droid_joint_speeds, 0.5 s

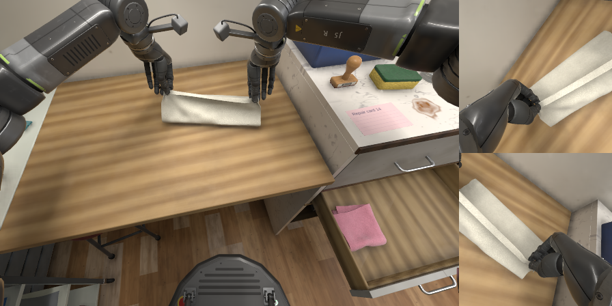R joints 112 20 -105 77 -89 73 -126, 586 -69 879, -34 -2 -94, 94 5 -34, 0, tips 15 40 125, 22 51 126, 4 49 125, -12 47 122, -28 49 110. L joints 94 33 -74 76 73 -88 37, 604 182 883, -34 3 -94, -94 8 35, 0, tips 18 -50 120, 21 -59 127, 4 -46 122, -12 -48 122, -27 -50 109. Torso joints 191. Base. Head 0 48. Camera 146 1 1261, 55 0 -84, 0 -100 0

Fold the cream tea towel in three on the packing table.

[-0.14, -0.19, 0.03, -0.50, 0.11, 0.06, -0.33, 1.00, 0.000, 0.000, 0.000, 0.000, 0.000, 0.000, 0.000, 0.000, 0.000, 0.000, 0.000, 0.000, 0.000, 0.000, 0.000, 0.00, -0.24, -0.02, -0.53, 0.03, 0.02, -0.28, 1.00, 0.000, 0.000, 0.000, 0.000, 0.000, 0.000, 0.000, 0.000, 0.000, 0.000, 0.000, 0.000, 0.000, 0.000, 0.000, 0.000, 0.000, 0.000, 0.000, 0.00, 0.00]
